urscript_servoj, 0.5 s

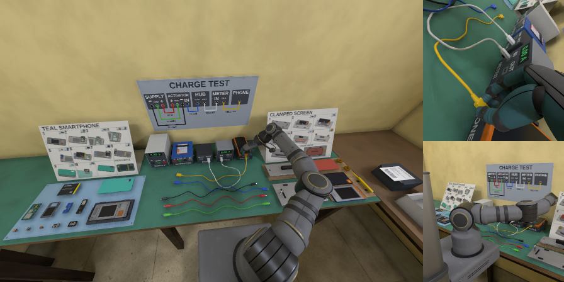R joints 61 86 86 66 -48 80 -83, 531 -106 52, 3 0 -100, 11 99 0, 7, tips 19 31 104, 22 50 106, 6 50 106. Torso joints 514. Base. Head -6 44. Camera 19 150 690, 72 -7 -69, -10 -99 0
servoj([1.0567, 1.5080, 1.4942, 1.1594, -0.8435, 1.3925, -1.4471])
rq_move(234)
set_thumb([0.019, 0.031, 0.104])
set_index([0.022, 0.050, 0.106])
set_middle([0.006, 0.050, 0.106])
set_torso([0.514])
set_base([0.000, 0.000, 0.0000])
set_head([-0.1009, 0.7692])

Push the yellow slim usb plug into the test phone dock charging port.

servoj([1.0854, 1.5068, 1.4948, 1.2027, -0.8490, 1.3604, -1.4439])
rq_move(255)
set_thumb([0.014, 0.053, 0.094])
set_index([0.018, 0.036, 0.100])
set_middle([0.005, 0.041, 0.103])
